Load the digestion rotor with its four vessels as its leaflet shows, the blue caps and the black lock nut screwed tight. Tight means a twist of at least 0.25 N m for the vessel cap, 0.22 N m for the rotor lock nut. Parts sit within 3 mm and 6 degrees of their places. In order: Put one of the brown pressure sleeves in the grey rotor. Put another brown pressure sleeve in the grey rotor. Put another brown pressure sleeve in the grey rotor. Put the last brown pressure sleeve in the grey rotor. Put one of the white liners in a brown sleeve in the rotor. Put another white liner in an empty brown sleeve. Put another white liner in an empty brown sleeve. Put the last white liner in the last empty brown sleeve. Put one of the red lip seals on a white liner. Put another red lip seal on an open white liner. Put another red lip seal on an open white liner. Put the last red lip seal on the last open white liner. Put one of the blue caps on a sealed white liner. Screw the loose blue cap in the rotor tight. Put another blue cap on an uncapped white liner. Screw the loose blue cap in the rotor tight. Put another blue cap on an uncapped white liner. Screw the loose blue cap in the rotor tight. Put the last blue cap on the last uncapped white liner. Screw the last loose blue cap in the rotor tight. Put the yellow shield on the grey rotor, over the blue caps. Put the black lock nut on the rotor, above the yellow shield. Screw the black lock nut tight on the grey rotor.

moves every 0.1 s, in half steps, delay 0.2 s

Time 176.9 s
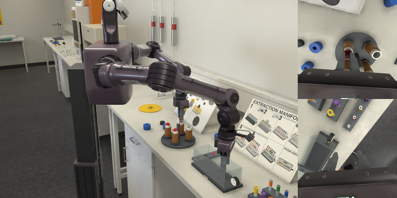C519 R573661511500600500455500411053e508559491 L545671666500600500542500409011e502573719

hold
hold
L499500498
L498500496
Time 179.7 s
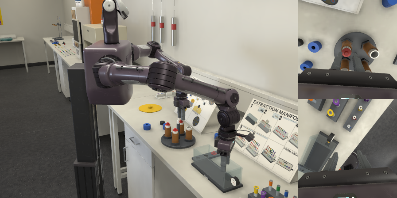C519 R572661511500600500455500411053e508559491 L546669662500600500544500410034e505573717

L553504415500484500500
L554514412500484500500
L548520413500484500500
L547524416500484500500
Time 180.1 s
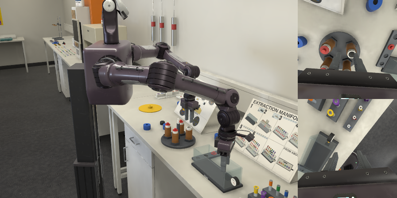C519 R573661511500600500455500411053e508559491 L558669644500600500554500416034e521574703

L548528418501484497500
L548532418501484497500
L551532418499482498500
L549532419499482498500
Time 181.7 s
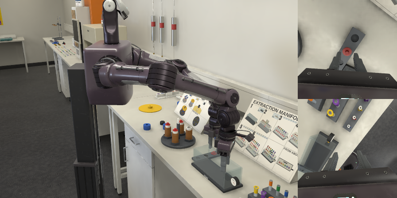C519 R573661511500600500455500411053e508559491 L583691604500600500575500434034e536590652

L495524503
L497518504
L496510502
hold
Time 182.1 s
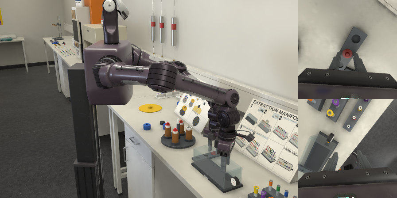C519 R573661511500600500455500411053e508559491 L583696604500600500575500434034e535592650

hold
L496498504500500500466
hold
hold
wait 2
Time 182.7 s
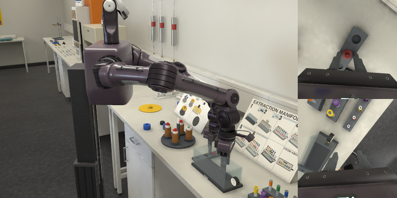C519 R573661511500600500455500411053e508559491 L582696604500600500575500434027e535593649

hold
L497494504
L496478504
L491458509
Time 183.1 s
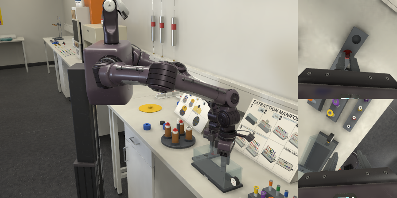C519 R573661511500600500455500411053e508559491 L583696604500600500575500434011e535592650

L479448529e507468555
L464444552e504462583
L450446570
L443450578
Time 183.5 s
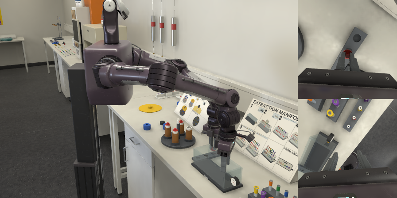C519 R573661511500600500455500411053e508559491 L580688608500600500575500434011e536586663

L442454581
L444456580
L443454578
L443456578e460466581
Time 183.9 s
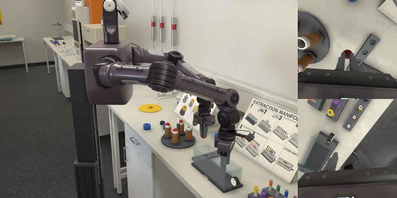C519 R573661511500600500455500411053e508559491 L568677624500600500575500434011e531580686

L449466573e461460569
L455482563e465476551
L469504540e477496530
L485520519e493504508
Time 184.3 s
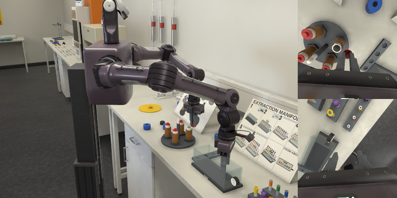C519 R572661511500600500455500411053e508559491 L556668642500600500575500434011e522574702

L495518507
hold
hold
hold
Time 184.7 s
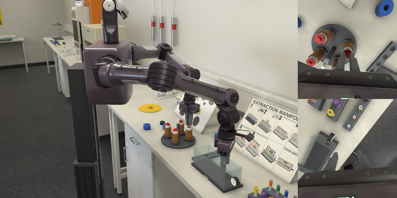C519 R573661511500600500455500411053e508559491 L554672644500600500575500434011e520574703

hold
hold
hold
L500500500
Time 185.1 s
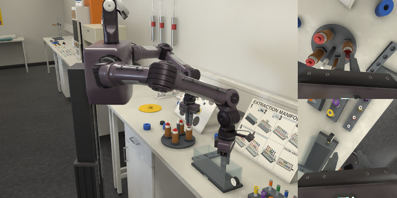C519 R572661511500600500455500411053e508559491 L554671644500600500575500434011e520574704

L499502498
L497504499
L496504502
L496506502
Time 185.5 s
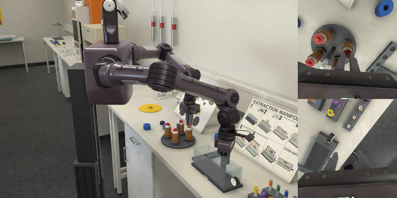C519 R573661511500600500455500411053e508559491 L555672644500600500575500434011e520574703

L496508502
L498510501
L498508501499500498517
hold
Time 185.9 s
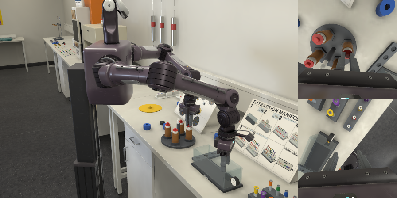C519 R573661511500600500455500411053e508559491 L554674644500600500575500434011e520575703

hold
hold
hold
hold
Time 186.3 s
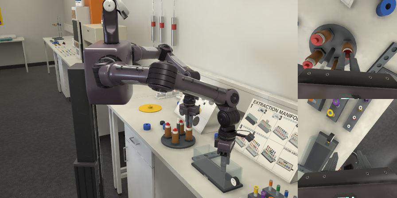C519 R573661511500600500455500411053e508559491 L554675644500600500575499434028e520576703

hold
hold
L498480501500500500540
L499464507500498500540
L506460530500496500540
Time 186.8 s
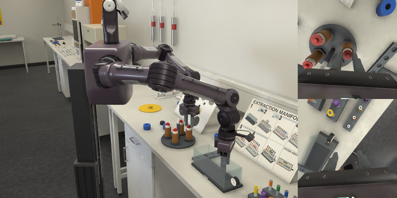C519 R573661511500600500455500411053e508559491 L555672645500600500575499434028e520575704

L515466557500492500540
L521482581500490500526
L517498597500490500500
L497508596500490500500
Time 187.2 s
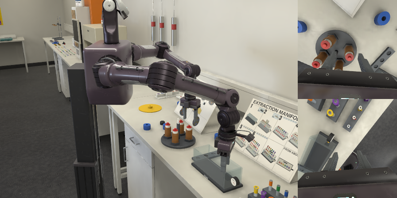C519 R573661511500600500455500411053e508559491 L558667658500600500579500439069e514572710

L472516590500488500500
L445524577500488500500
L427528564502490499500
L421530556502490499500
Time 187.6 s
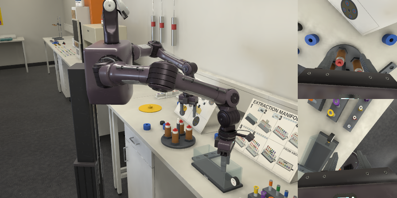C519 R573661511500600500455500411053e508559491 L553670675500600499584500445072e500572720

L421532553500488500500
L421536553500488500500
L425540551500490500500
L437542543500492500500
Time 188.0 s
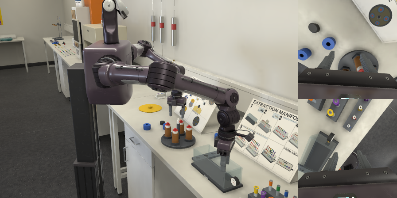C519 R572661511500600500455500411053e508559491 L536678688500600500588500452072e484572727

L449542532500492500500
L467538519
L484530508
L494516501
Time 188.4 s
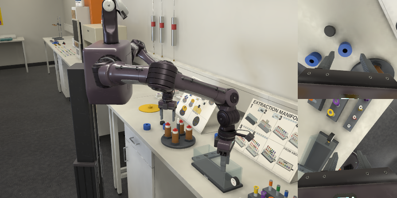C519 R572661512500600500455500411053e508559491 L525687695500600500590500457072e476571728

hold
hold
hold
L497516499
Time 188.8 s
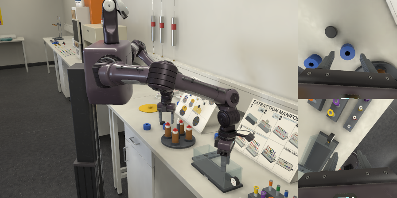C519 R573661511500600500455500411053e508559491 L525689696500600500590500457072e476572728

L498532496
L499536498
L499530498
L497516499
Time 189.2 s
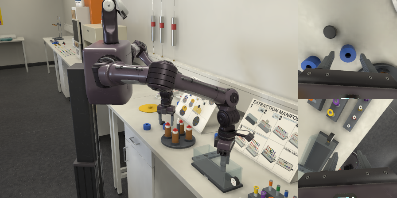C519 R573661511500600500455500411053e508559491 L525695695500600500590500457072e480573727

hold
hold
L497498499500500500460
L497498499500500500460
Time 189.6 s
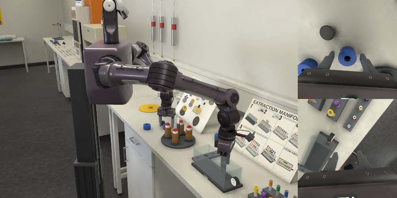C519 R573661511500600500455500411053e508559491 L525697695500600500590500457072e481574727

L497498499500500500460
hold
L497500499500500500460
L497498499500500500460
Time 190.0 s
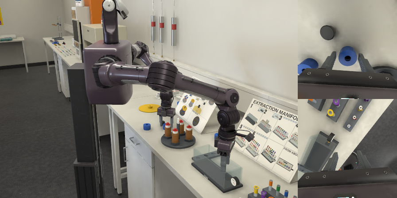C519 R573661511500600500455500411053e508559491 L524697695500600500590500457047e481574727

L497498499500500500490
L499500498500500500490
L496490496500500500490
L492470488
L482456473
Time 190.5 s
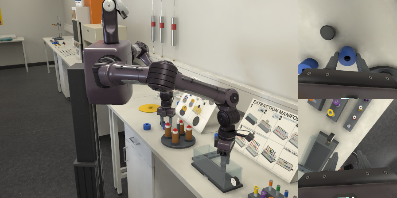C519 R573661511500600500455500411053e508559491 L524697695500600500590500457046e481574727

L468452449
L455454429
L450456418
L450458411
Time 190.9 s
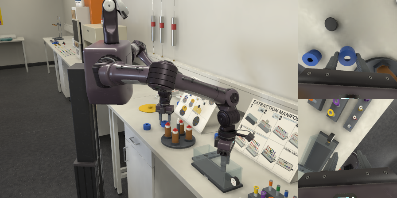C519 R573661512500600500455500411053e508559491 L519688687500600500590500457046e476572728

L457460405500500500500e546510490
L467460404e571512482
L482458406
L501458408
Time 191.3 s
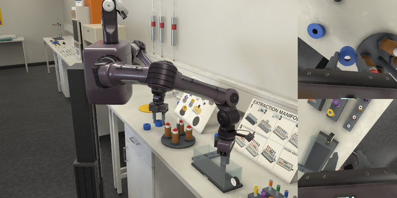C519 R572661511500600500455500411053e508559491 L510679668501600500590499457046e484573726

L529456411
L557458422
L574464434e590482439
L578472445e575468440
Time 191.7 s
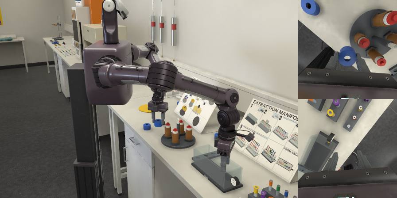C519 R573661511500600500455500411053e508559491 L515669646500600500590500457046e507575715

L574484456e560466445
L558500468e542478454
L535516480e528492470
L514518493e513502482
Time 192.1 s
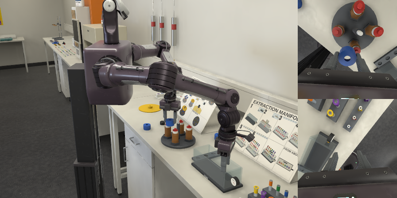C519 R573661511500600500455500411053e508559491 L530665636500600500590500457046e521569703

L502508499e504508494
hold
hold
hold
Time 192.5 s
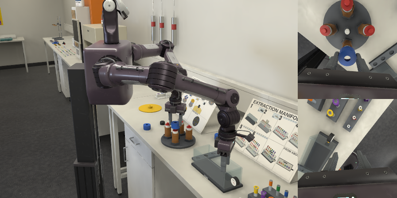C519 R573661511500600500455500411053e508559491 L533668635500600500590500457046e522570701

L501500502
L501502502
L498506501
L498512501
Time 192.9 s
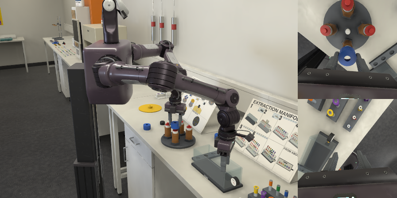C519 R573661511500600500455500411053e508559491 L534668635500600500590500457046e522570702

L498518501
L496522502
L496524502
L498524501
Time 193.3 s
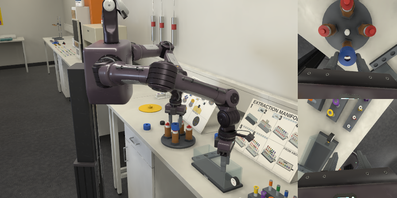C519 R573661511500600500455500411053e508559491 L534671635500600500590500457046e522572701

L498516501
L498508501
hold
hold
